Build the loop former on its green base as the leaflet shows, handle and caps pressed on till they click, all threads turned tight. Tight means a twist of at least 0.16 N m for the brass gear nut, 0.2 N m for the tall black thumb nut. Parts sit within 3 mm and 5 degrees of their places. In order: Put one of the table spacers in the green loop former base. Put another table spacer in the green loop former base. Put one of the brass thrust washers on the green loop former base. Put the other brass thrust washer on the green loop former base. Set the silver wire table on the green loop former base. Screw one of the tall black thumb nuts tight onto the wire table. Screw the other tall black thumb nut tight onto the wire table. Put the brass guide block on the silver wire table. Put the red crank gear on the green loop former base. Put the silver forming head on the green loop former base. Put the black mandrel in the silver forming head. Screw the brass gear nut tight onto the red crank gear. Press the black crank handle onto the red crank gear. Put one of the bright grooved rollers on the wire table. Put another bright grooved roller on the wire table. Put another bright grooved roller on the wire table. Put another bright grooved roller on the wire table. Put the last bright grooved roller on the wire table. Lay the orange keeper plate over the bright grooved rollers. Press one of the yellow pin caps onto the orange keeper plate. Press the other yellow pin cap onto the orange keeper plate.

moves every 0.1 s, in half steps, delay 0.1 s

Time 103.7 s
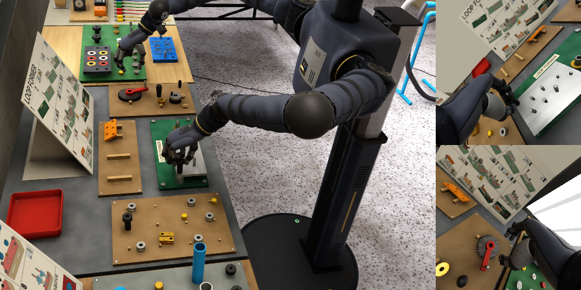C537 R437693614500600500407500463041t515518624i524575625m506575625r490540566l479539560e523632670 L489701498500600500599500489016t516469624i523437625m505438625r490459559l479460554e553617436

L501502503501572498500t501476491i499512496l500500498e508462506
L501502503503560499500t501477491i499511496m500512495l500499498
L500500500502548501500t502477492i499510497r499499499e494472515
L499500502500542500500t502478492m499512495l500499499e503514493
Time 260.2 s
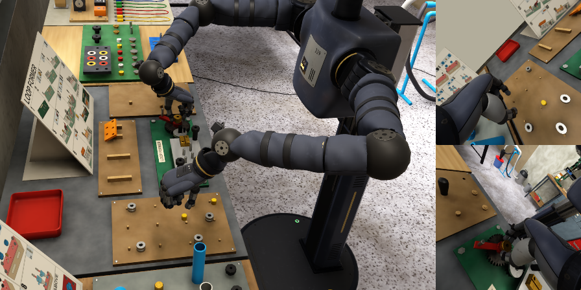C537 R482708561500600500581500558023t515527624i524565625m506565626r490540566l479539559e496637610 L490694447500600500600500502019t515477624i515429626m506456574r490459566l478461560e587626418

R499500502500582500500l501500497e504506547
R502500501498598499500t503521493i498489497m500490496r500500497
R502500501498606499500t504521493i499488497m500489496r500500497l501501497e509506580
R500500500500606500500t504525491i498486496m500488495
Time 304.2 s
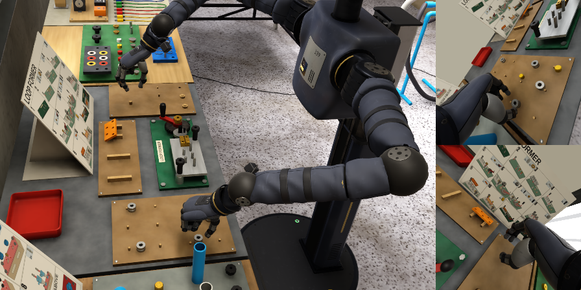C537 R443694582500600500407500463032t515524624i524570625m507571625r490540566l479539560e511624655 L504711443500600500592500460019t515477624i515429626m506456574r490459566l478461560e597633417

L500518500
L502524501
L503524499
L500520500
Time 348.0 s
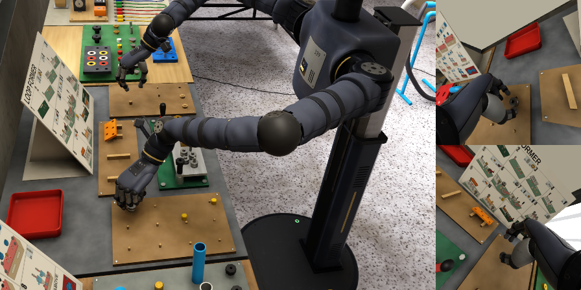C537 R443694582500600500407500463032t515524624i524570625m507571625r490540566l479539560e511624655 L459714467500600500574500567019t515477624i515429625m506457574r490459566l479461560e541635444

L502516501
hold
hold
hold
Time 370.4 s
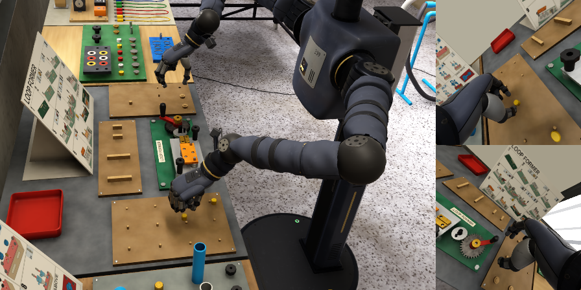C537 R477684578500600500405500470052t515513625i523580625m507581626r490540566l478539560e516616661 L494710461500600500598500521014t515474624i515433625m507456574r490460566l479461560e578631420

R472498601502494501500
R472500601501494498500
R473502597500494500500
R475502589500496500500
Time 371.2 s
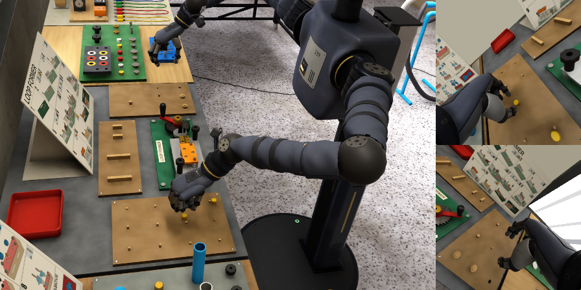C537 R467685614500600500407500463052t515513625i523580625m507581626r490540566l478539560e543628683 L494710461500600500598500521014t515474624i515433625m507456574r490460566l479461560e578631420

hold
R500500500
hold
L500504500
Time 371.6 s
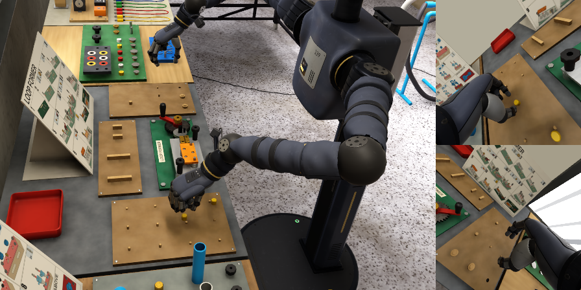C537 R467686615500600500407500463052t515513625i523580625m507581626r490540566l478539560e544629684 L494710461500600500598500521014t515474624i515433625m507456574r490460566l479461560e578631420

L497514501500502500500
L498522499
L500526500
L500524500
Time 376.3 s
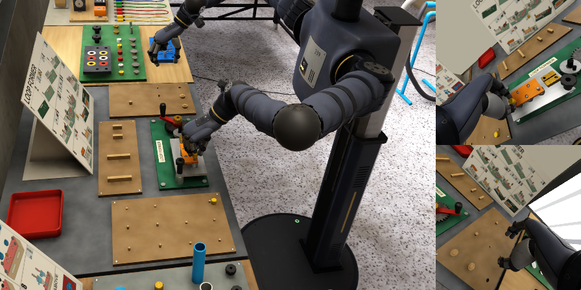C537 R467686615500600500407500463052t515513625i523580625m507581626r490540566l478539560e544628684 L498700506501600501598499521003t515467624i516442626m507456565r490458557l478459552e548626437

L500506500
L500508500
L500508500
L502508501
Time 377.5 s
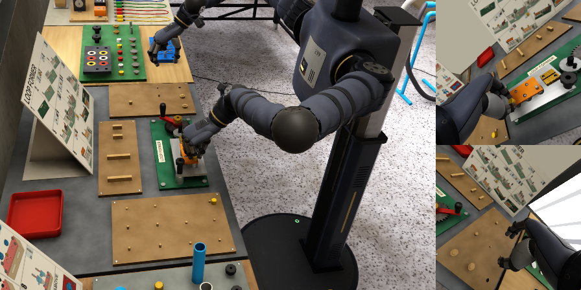C537 R467686615500600500407500463052t515513625i523580625m507581626r490540566l478539560e544628684 L498702506501600501598499521001t515466624i516443626m507456565r490458558l478459552e548628438

L500508500
L501512498
L501514498
L501518498
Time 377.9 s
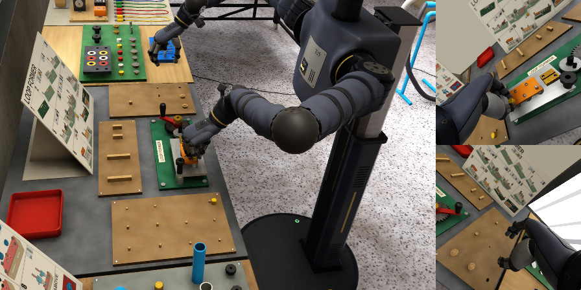C537 R467686615500600500407500463052t515513625i523580625m507581626r490540566l478539560e544628684 L498703506500600501598499520002t515466624i516443626m507455563r490457556l478458551e548628438

L500518500
L500518500
hold
hold
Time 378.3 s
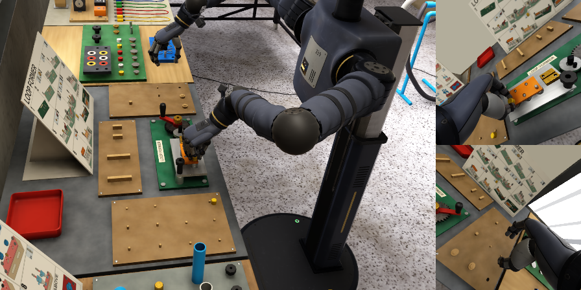C537 R467686615500600500407500463052t515513625i523580625m507581626r490540566l478539560e544628684 L498703506500600501598500521002t515466624i516443625m507455563r490457556l478458551e548629438

L500510500
L500500500
L500494500
L500490500
hold
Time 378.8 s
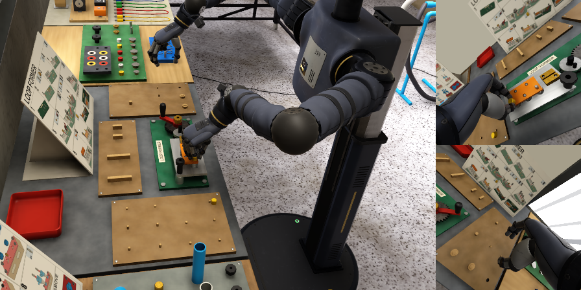C537 R467686615500600500407500463052t515513625i523580625m507581626r490540566l478539560e544628684 L498703506501600501598499521002t515466624i516443626m507455563r490457556l478458551e548629437

L500492500
hold
Lt504470487i506531484l500500499
L500494500t502477491i504524489
Lt501492498i501508498l501500500
Lt500501500i499499500l500500501
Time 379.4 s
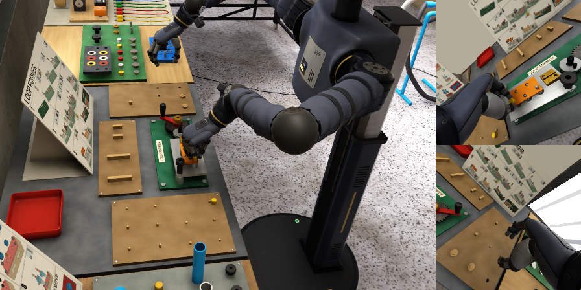C537 R467686615500600500407500463052t515513625i523580625m507581626r490540566l478539560e544628684 L498702506501600501598499521002t515466624i517443626m507455563r490457556l478458551e548628437

Lt500502500i499498500
Lt500502499i499497499
Lt500503499i499496499
Lt500507500i499491500m500502503r500502503l501502502
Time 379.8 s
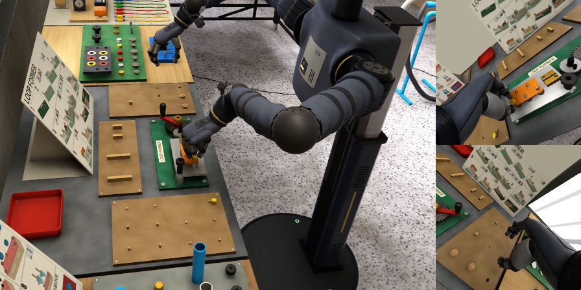C537 R467686615500600500407500463052t515513625i523580625m507581626r490540566l478539560e544628684 L498701506501600501598499521006t515469624i516441626m507455563r490457556l478458551e548628437

Lt500505500m500501503r500503504l501501503
Li500495500m499501507r500502506l501502505
Li500499500l500500504
Lt500500501l500500503
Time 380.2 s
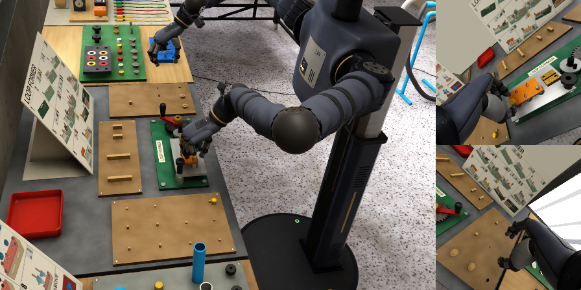C537 R467686615500600500407500463052t515513625i523580625m507581626r490540566l478539560e544628684 L498701506501600501598499521015t515474624i515432626m507456567r490460560l478460555e548628437

Lm500500502r500500502
L501498498m500500502r500500502l501500502
L502484494499498502500m500500502r500500502e505484498
Re502496501 L507470488497496501500m500500502r500500502
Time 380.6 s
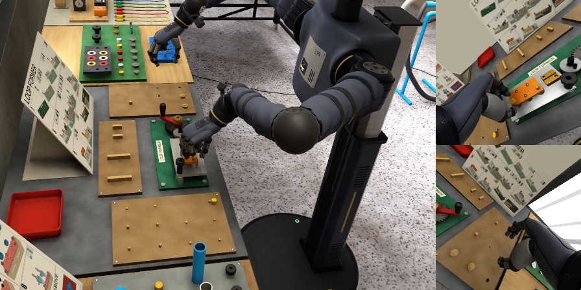C537 R467686615500600500407500463052t515513625i523580625m507581626r490540566l478539560e544628684 L498701505501600501598499521015t514474625i515432626m506457571r490460564l478460558e548628437

L520470467498488499500m500500502l500501501
L533478444500480500500
L543492425500474500500
L548502418500472500500
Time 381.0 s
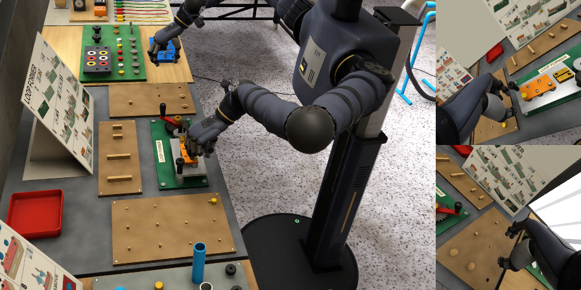C537 R467686616500600500407500463052t515513625i523580625m507581626r490540566l478539560e544628684 L503696497500600500595500531015t514474625i515432626m506457573r490460566l478461560e554624433

L546518422500472500500e567512461
L541532430498474499500e553516473
L528546449498480499500e534524482
L518554468498488499500e515528491
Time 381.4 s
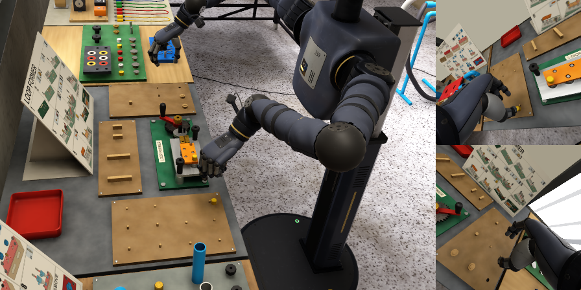C537 R467686615500600500407500463052t515513625i523580625m507581626r490540566l478539560e544628684 L512700481500600500587500549015t514474625i515432626m506457573r490460566l478461560e568627425

L510550482500494500500e503522499
L505540493e497520501
L501522498
hold
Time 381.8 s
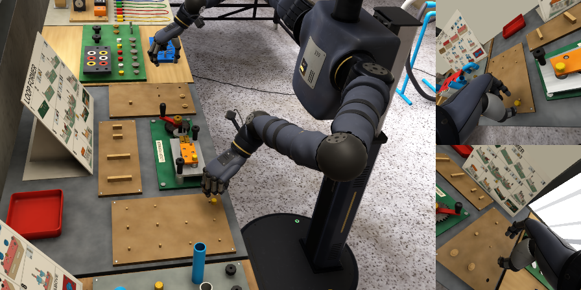C537 R467686615500600500407500463052t515513625i523580625m507581626r490540566l478539560e544628684 L514710478500600500585500553015t514474625i515432626m506457573r490460566l478461560e570632423

hold
hold
L500508500
L501520498
L501526498
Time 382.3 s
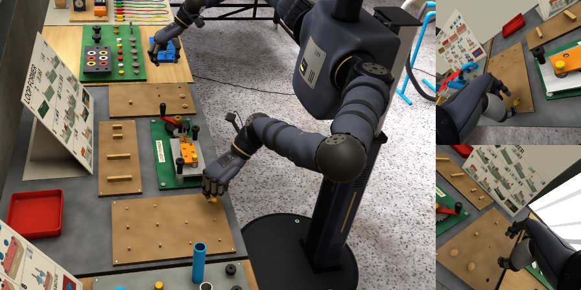C537 R467686615500600500407500463052t515513625i523580625m507581626r490540566l478539560e544628684 L514711478500600500585500553015t514474625i515432626m506457573r490460566l478461560e570633423

L501526498
L500522500
L500518500
hold
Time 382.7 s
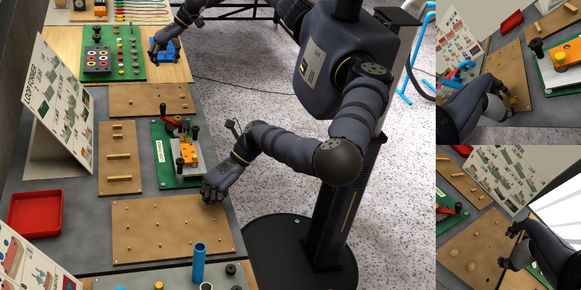C537 R467686615500600500407500463052t515513625i523580625m507581626r490540566l478539560e544628684 L514717477500600500585500553015t514474625i515432626m506457573r490460566l478461560e569636424

hold
hold
Lt500494500i500506500
hold
Lt500494500i500506500
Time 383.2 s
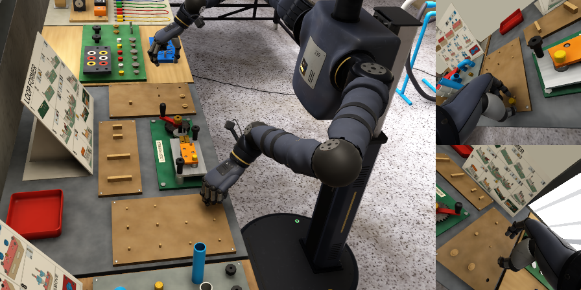C537 R467686615500600500407500463052t515513625i523580625m507581626r490540566l478539560e544628684 L514717477500600500585500553011t515472625i515434626m506457574r490460566l478461560e568637424

Lt501494500i501507500
Lt501495500i501506500
Lt500494500i501507500
Lt500495498i500505498
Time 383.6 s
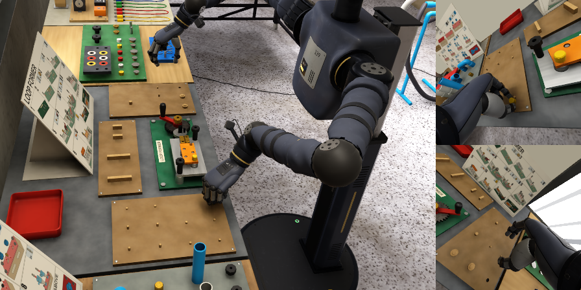C537 R467686615500600500407500463052t515513625i523580625m507581626r490540566l478539560e544628684 L514717477500600500585500553003t515467625i516440626m506457574r490460566l478461560e568637424

L500502500t500492497i501509497m500500497r500500497l501500497
L500492500t501492497
L500474500t501489497i501510497m500500497r500500497
Re500502500 L498452504500502500500m500500497r500500497l501499497e505472498
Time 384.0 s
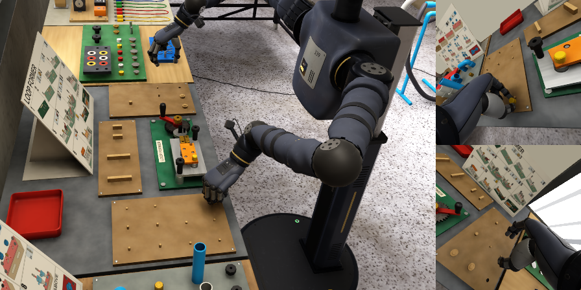C537 R467686615500600500407500463052t515513625i523580625m507581626r490540566l478539560e544628684 L514716477500600500585500552002t515466625i516441626m506457571r490460563l479461557e569636424

L496432509e505464498
L490424524500504500500m500500497r500500497e491458505
L481426544500510500500m500500497r500499497l500500498
L472440564498514499500
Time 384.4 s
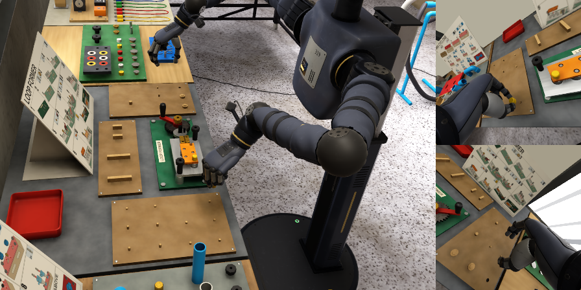C537 R467686615500600500407500463052t515513625i523580625m507581626r490540566l478539560e544628684 L512702481500600500586500550001t515465625i516441626m506456568r490460560l479460554e569630424

L465462581500518500500i502510497m500500497l500499498
L462484588501520498500e421484551
L461496592501520498500m500499498r500499499l500499499e418488560
L461498590500518500500e424494561
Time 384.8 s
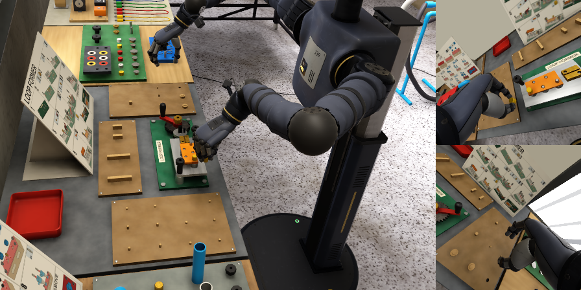C537 R467686615500600500407500463052t515513625i523580625m507581626r490540566l478539560e544628684 L505695498501600500592499538002t515465625i516441626m506456565r490459558l479459552e555624432

L462500588500518500500e433500560
L465504581500518500500e444504554
L470504570502516501500e455506548
L477508553501512503500e467504540
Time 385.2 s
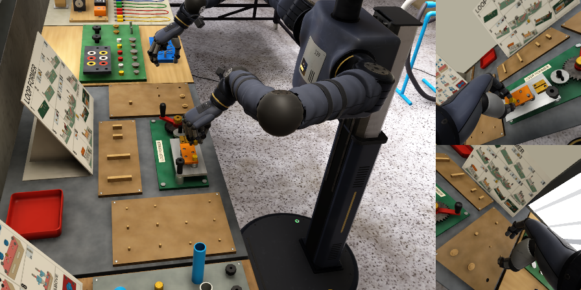C537 R467686615500600500407500463052t515513625i523580625m507581626r490540566l478539560e544628684 L497695516501600499597499526002t515465625i516441626m506455564r490458557l478459552e541624446

L484512537501508503500
L491510520502506501500
L497504507
Lt502490498
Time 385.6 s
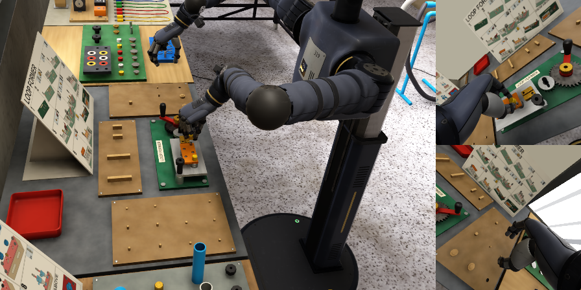C537 R467686615500600500407500463052t515513625i523580625m507581626r490540566l478539560e544629684 L494697523500600500598500520002t515465625i516441626m506455564r490458557l478459552e535625452

hold
hold
L501502498
L501504498
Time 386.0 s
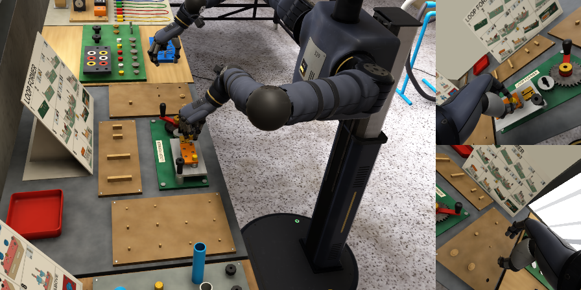C537 R467686615500600500407500463052t515513625i523580625m507581626r490540566l478539560e544629684 L495697523500600500598500520002t515465625i516441626m506455564r490458557l478459552e535625452

L502504496
L502504496
L501506498
L500506500
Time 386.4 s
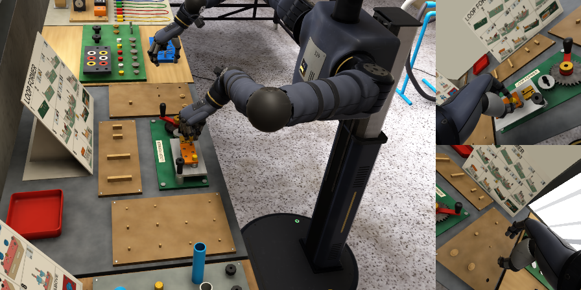C537 R467686615500600500407500463052t515513625i523580625m507581626r490540566l478539560e544629684 L495698523500600500598500520002t515465625i516441626m506455564r490458557l478459552e536626452

L500506500
L502506501
L502506501
L500506500501500498500
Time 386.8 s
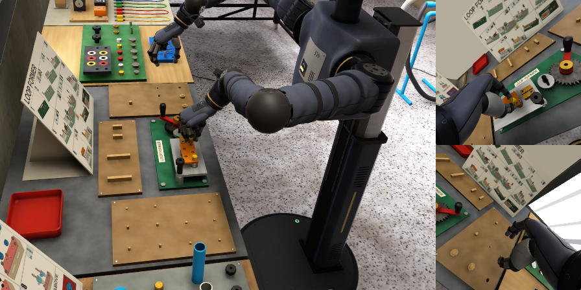C537 R467686615500600500407500463052t515513625i523580625m507581626r490540566l478539560e544629684 L495700523500600500598500520002t515465625i516441626m506455564r490458557l478459552e536627452

L500508500
L500508500
L500508500
L500506500
